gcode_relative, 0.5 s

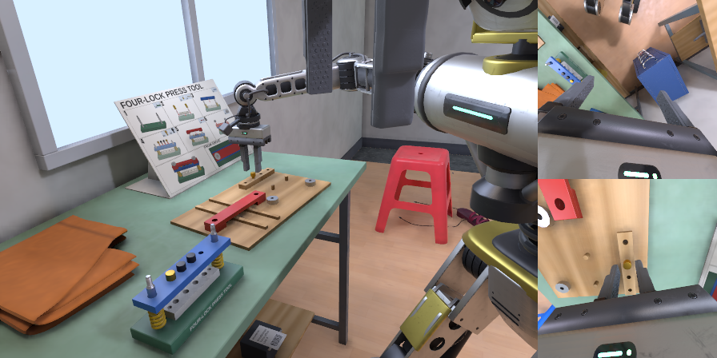R 336 -563 57, 0 0 -100, 79 -62 0, 28. L 361 180 382, 0 0 -100, 0 100 0, 110. Base. Camera 462 421 424, -16 -91 -38, -98 20 -7

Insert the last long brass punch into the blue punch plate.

T1 G91 G1 X-0.1 Y-0.2 Z-11.9
